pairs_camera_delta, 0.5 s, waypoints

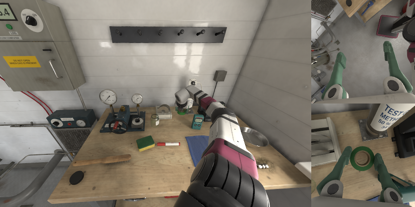R 195 48 778, 22 44 87, 93 19 -33, 59. L -356 193 -86, 0 62 79, 95 25 -20, 100. Head -48 31. Camera 1430, 0 -86 -51

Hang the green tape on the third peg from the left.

R: position x=+0 y=-10 z=-7 rotation rx=+0.0 ry=+0.1 rz=+0.0 grip=-12 | L: position x=+0 y=-10 z=-6
